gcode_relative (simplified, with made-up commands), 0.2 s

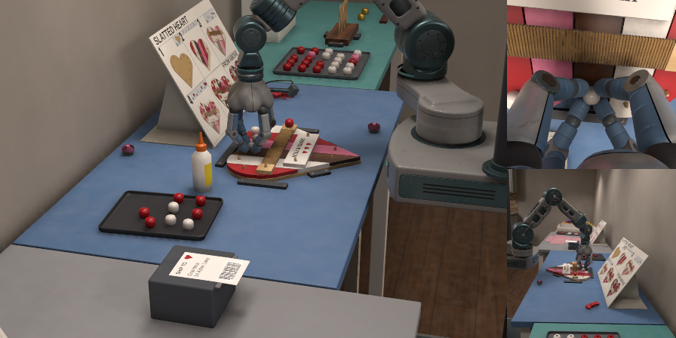R 501 -6 37, 0 0 -100, 62 78 0, 15, tips 0 -17 156, 18 0 155, 0 17 156, -17 0 155. Base. Camera 2 1707 783, 25 -87 -41, -96 -27 -1

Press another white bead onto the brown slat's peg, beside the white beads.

G91 G1 X0.0 Y0.0 Z4.5 A0.0 B0.0 C0.0 S0.9
M100 (thumb) 0.0 -7.6 4.2
M100 (index) 9.7 0.0 6.4
M100 (middle) 0.0 12.7 7.6
M100 (ring) -10.6 0.0 5.7
